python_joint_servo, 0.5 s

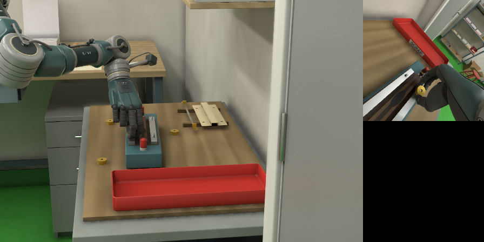R joints 33 52 -58 111 24 -107 121, 448 -288 82, -1 0 -100, 27 -96 0, 18, tips 15 28 124, 23 62 125, 6 60 126, -10 40 61, -21 40 55. Torso joints 791. Base. Camera 415 -1785 623, 10 94 -32, 99 -11 0
arm.servo_j([0.581, 0.914, -1.014, 1.939, 0.418, -1.865, 2.106])
arm.gripper.move(0.018)
arm.move_thumb(0.015, 0.028, 0.124)
arm.move_index(0.023, 0.062, 0.125)
arm.move_middle(0.006, 0.060, 0.126)
arm.move_ring(-0.010, 0.040, 0.061)
arm.move_little(-0.021, 0.040, 0.055)
torso.move(0.791)
base.move(0.000, 0.000, 0.000)

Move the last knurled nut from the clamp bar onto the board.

arm.servo_j([0.568, 1.271, -1.159, 2.069, 0.377, -0.979, 1.347])
arm.gripper.move(0.002)
arm.move_thumb(0.015, 0.042, 0.120)
arm.move_index(0.022, 0.056, 0.123)
arm.move_middle(0.006, 0.052, 0.122)
arm.move_ring(-0.010, 0.041, 0.057)
arm.move_little(-0.021, 0.041, 0.052)
